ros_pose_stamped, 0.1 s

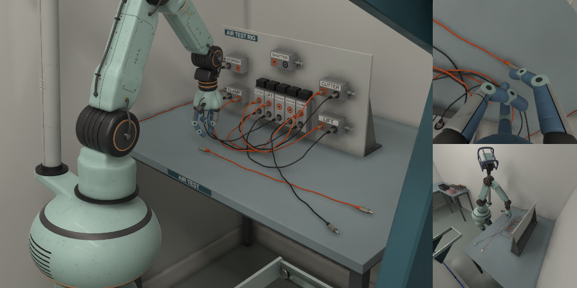R 381 98 71, 0 3 -100, -4 100 3, 26, tips 0 28 102, 15 9 147, -15 9 146. Base. Camera -644 -1115 778, 59 68 -43, 74 -67 -4
pose: {position: {x: 0.3811, y: 0.0984, z: 0.0709}, orientation: {x: 0.022, y: -1.000, z: -0.016, w: 0.000}}
gripper: {position: 0.0257}
thumb: {thumb_x: 0.0000, thumb_y: 0.0282, thumb_z: 0.1024}
index: {index_x: 0.0152, index_y: 0.0085, index_z: 0.1469}
middle: {middle_x: -0.0145, middle_y: 0.0087, middle_z: 0.1463}
base: {forward: 0.0000, left: 0.0000, turn_left: 0.000}

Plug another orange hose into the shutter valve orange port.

pose: {position: {x: 0.3762, y: 0.0974, z: 0.0498}, orientation: {x: 0.039, y: -0.999, z: -0.016, w: -0.004}}
gripper: {position: 0.0260}
thumb: {thumb_x: 0.0000, thumb_y: 0.0282, thumb_z: 0.1021}
index: {index_x: 0.0151, index_y: 0.0092, index_z: 0.1470}
middle: {middle_x: -0.0146, middle_y: 0.0089, middle_z: 0.1462}
